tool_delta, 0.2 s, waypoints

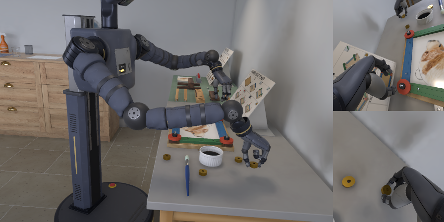R 325 453 843, 0 100 0, 100 0 2, 12, tips 16 29 124, 15 67 125, 6 44 69, -10 40 60, -21 39 55. L 291 349 1342, 0 100 0, -54 0 84, 34, tips 15 -22 124, 24 -71 125, 7 -71 125, -10 -40 66, -22 -39 60. Base. Camera 501, 1 31 95, 100 -4 0

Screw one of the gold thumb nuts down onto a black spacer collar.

R612479464500501474488t501512497i502486496m500500496r500501497l500501497 L500499500500500500501t500500500i500500499m500500500r500500500l500500500 B500500500
